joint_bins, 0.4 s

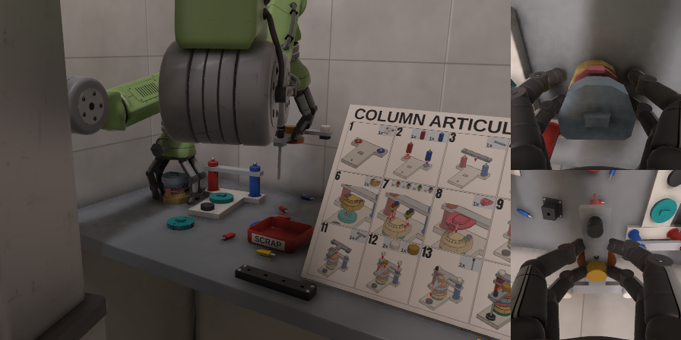R joints -6 -7 81 48 125 136 51, 576 -161 191, 26 -4 -97, 13 99 0, 22, tips 19 -18 147, 18 20 146, -18 19 146, -18 -18 146. L joints -9 30 22 47 138 121 51, 620 114 16, 0 0 -100, 11 99 0, 73, tips 19 45 146, 18 -45 146, -18 -45 147, -18 45 146. Torso joints 748. Base. Camera -383 -356 364, 93 26 -25, 27 -96 1

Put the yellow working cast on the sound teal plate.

128 128 128 128 128 128 128 13 128 128 128 128 128 128 128 128 128 128 128 128 128 128 128 128 128 128 128 111 128 120 128 128 137 128 128 137 128 128 119 128 128 128 128 128
